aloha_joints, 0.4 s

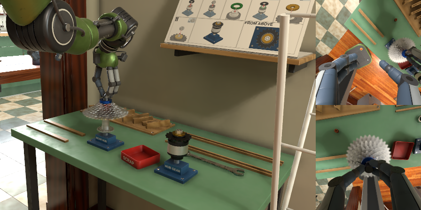R joints -33 27 70 37 -83 109, 523 144 172, 0 -2 -100, 24 -97 2, 10, tips 0 -15 144, 12 11 146, -12 14 147. L joints 17 -15 140 30 -96 140, 373 254 285, 0 0 -100, 83 -56 0, 50, tips 0 34 145, 12 -33 147, -12 -33 146. Torso joints 823. Base. Camera 50 -757 435, 58 76 -28, 80 -60 5
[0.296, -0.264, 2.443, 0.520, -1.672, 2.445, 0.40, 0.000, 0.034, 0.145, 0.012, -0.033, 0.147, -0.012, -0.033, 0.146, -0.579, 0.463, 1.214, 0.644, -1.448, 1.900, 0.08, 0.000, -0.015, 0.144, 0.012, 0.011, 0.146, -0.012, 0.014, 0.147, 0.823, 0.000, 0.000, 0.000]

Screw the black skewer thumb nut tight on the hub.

[0.296, -0.265, 2.443, 0.520, -1.671, 2.443, 0.40, 0.000, 0.034, 0.145, 0.012, -0.034, 0.147, -0.012, -0.034, 0.146, -0.661, 0.335, 1.408, 0.179, -1.063, 2.860, 0.00, 0.000, -0.010, 0.143, 0.012, 0.007, 0.144, -0.012, 0.007, 0.145, 0.823, 0.000, 0.000, 0.000]
